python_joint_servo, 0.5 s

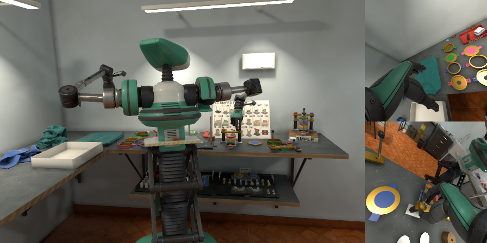R joints -41 99 29 85 116 -104 -152, 317 -502 105, 1 0 -100, -87 50 0, 25, tips 15 23 124, 24 63 126, 6 64 125, -10 40 66, -21 39 60. L joints 83 94 -47 129 87 -83 37, 398 332 336, 0 1 -100, -100 -1 0, 96, tips 15 12 123, 21 -106 124, 4 -106 125, -13 -107 122, -28 -104 102. Torso joints 261. Base. Camera -1461 141 523, 97 -14 -19, -15 -99 -3
right.servo_j([-0.724, 1.727, 0.502, 1.480, 2.022, -1.815, -2.649])
right.gripper.move(0.025)
right.move_thumb(0.015, 0.023, 0.124)
right.move_index(0.024, 0.063, 0.126)
right.move_middle(0.006, 0.064, 0.125)
right.move_ring(-0.010, 0.040, 0.066)
right.move_little(-0.021, 0.039, 0.060)
left.servo_j([1.454, 1.647, -0.828, 2.260, 1.526, -1.450, 0.640])
left.gripper.move(0.096)
left.move_thumb(0.015, 0.012, 0.123)
left.move_index(0.021, -0.106, 0.124)
left.move_middle(0.004, -0.106, 0.125)
left.move_ring(-0.013, -0.107, 0.122)
left.move_little(-0.028, -0.104, 0.102)
torso.move(0.261)
base.move(0.000, 0.000, 0.000)

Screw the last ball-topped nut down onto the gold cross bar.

right.servo_j([-0.631, 1.491, 0.573, 1.443, 2.084, -1.740, -2.137])
right.gripper.move(0.003)
right.move_thumb(0.016, 0.039, 0.121)
right.move_index(0.023, 0.055, 0.123)
right.move_middle(0.006, 0.056, 0.122)
right.move_ring(-0.010, 0.041, 0.063)
right.move_little(-0.021, 0.039, 0.056)
left.servo_j([1.454, 1.648, -0.829, 2.262, 1.526, -1.449, 0.641])
